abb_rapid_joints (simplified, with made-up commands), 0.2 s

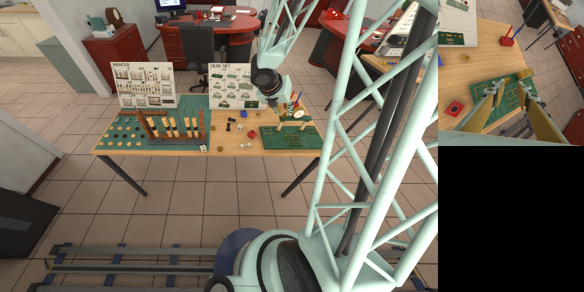R joints -6 25 130 -80 38 101, 681 -132 953, 30 -57 -76, -46 -79 41, 37. Torso joints 24. Base. Camera 55 210 1447, 62 1 -79, 1 -100 0
MoveAbsJ [-6.5,25.3,130.1,-79.8,37.9,100.7], v10, fine, tool0;
g_MoveTo 36.8;
Set_torso [23.9];
Set_base [0.0,0.0,0.0];

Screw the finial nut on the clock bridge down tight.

MoveAbsJ [-5.4,25.4,126.5,-68.8,38.5,82.6], v300, fine, tool0;
Set_base [0.0,-0.1,0.0];
